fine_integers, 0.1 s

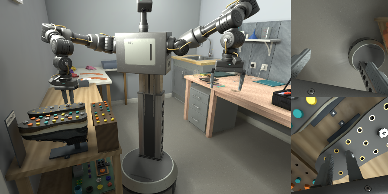R 529 -268 222, 1 0 -100, 22 -98 0, 24. L 366 516 328, 0 0 -100, 0 -100 0, 110. Base. Camera 1236 421 569, -89 -31 -34, -33 95 -1
52915,-26825,22217,-31216,-3475,-124,2427,36635,51593,32789,-31412,0,9,11000,0,0,0

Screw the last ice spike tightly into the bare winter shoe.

50292,-21587,21885,-29738,-10084,-111,2427,36632,51629,32753,-31418,1,2,11000,-5,-1,1
